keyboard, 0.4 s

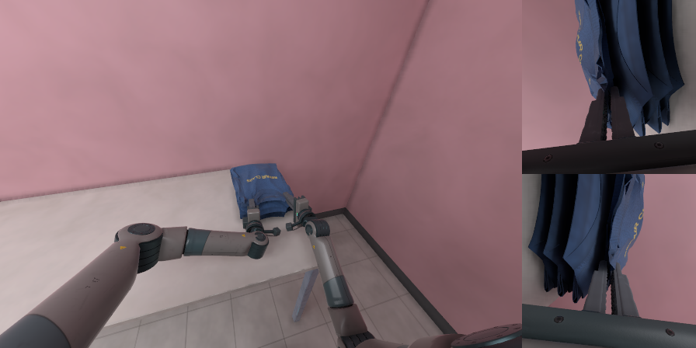R 125 596 644, -33 20 92, -7 -98 19, 7. L -44 596 595, -11 20 97, 2 98 -20, 7. Base. Head -14 36. Camera 1484, 0 58 81, 100 0 0

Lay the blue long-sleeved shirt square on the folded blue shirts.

R> r6 s1 z23 L> r5 z23
